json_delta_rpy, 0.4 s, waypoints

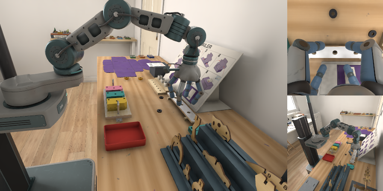R 691 -69 856, -1 0 -100, 69 72 -1, 77, tips 0 -48 157, 48 0 158, 0 48 158, -48 0 158. Base. Camera 357 -639 1186, 23 86 -46, 97 -23 5

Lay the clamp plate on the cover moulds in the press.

{"arm": {"position": {"x": -0.4, "y": 0.3, "z": -2.8}, "rotation": {"roll": 0.0, "pitch": -0.3, "yaw": -0.1}, "thumb": {"thumb_x": 0.0, "thumb_y": 0.1, "thumb_z": 0.1}, "index": {"index_x": 0.5, "index_y": 0.0, "index_z": 0.1}, "middle": {"middle_x": 0.0, "middle_y": 0.5, "middle_z": 0.1}, "ring": {"ring_x": -0.5, "ring_y": 0.0, "ring_z": 0.1}}, "base": {"forward": -0.1, "left": 0.0, "turn_left": 0.0}}
